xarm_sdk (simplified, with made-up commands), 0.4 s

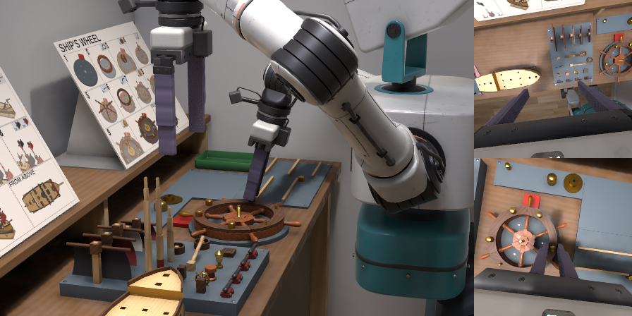R 387 -174 48, 25 0 -97, -1 -100 0, 24. L 380 290 289, 0 0 -100, 0 -100 0, 128. Base. Camera 1 1392 584, 25 -93 -27, -97 -26 -1
right.set_servo_cartesian([386.9, -173.5, 48.2, -179.8, -14.2, -0.4])
right.set_gripper_position(159)
left.set_servo_cartesian([380.0, 289.7, 289.4, 179.9, 0.0, 0.1])
left.set_gripper_position(850)
base.move(0.0, 0.0, 0.0)

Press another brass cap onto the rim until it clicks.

right.set_servo_cartesian([433.4, -139.3, 73.4, -179.8, -14.2, -0.4])
left.set_servo_cartesian([380.1, 289.8, 289.3, 179.9, 0.0, 0.1])
